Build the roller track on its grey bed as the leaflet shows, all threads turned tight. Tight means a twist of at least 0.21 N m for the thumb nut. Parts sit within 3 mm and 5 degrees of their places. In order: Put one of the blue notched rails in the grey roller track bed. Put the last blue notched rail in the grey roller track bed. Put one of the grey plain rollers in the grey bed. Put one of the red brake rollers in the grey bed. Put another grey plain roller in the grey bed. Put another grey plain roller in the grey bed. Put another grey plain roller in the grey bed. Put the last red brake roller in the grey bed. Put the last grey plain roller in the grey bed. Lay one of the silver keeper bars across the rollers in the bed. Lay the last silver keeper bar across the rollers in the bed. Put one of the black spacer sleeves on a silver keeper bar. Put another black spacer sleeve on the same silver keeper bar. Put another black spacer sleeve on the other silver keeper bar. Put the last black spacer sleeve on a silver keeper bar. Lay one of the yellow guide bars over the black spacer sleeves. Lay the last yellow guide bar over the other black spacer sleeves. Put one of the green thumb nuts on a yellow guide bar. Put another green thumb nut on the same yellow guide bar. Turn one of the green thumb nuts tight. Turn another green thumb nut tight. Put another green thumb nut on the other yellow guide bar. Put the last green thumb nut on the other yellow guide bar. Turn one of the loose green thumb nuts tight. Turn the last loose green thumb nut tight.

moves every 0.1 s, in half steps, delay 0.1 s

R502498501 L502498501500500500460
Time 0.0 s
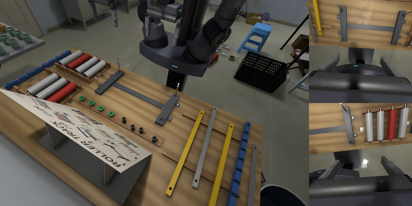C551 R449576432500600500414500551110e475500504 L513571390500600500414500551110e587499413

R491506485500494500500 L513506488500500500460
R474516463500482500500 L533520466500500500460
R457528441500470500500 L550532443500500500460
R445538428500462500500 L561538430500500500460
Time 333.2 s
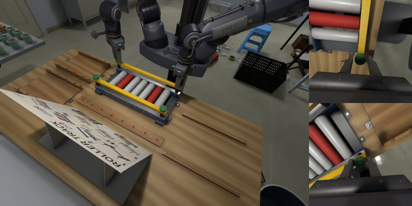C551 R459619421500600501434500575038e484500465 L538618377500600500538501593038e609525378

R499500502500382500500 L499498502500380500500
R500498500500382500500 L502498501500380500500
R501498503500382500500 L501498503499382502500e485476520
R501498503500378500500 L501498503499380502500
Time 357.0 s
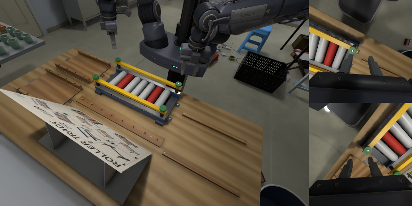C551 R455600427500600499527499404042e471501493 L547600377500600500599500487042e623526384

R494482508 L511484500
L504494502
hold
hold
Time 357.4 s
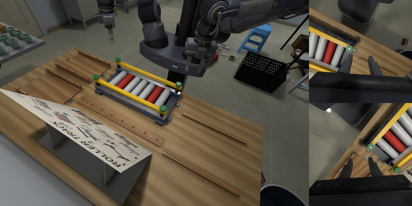C551 R454596429500600500527500404042e472500496 L549596376500600500599500487042e626524388

hold
hold
hold
hold
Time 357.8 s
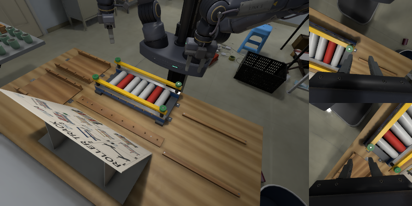C551 R454596430500600500527500404042e472500496 L549596376500600500599500487042e626524388

hold
hold
hold
hold
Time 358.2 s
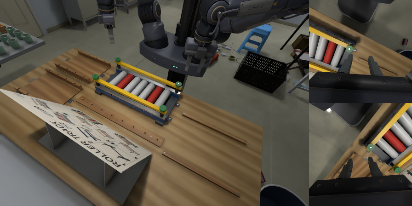C551 R454596429500600500527500404042e472500496 L549596376500600500599500487042e626524388

done
